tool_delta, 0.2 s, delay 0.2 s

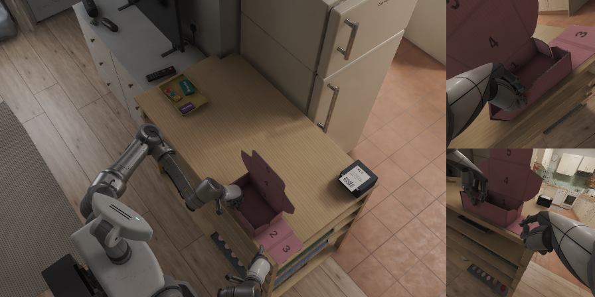R 77 1687 566, -16 89 42, 68 -20 70, 0, tips 27 86 101, 31 119 131, 6 43 70, -11 40 64. L 5 1671 805, -3 100 -2, -88 -4 -47, 0, tips 17 -43 133, 26 -57 135, 7 -54 134, -11 -47 60. Base. Camera 2549, -2 84 55, 100 2 0

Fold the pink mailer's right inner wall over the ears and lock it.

R493496505491498489500t500500501i500500501m501500499r500500501 L500502508499500500500t506458476i494520490m497518489r500500500 B500500500
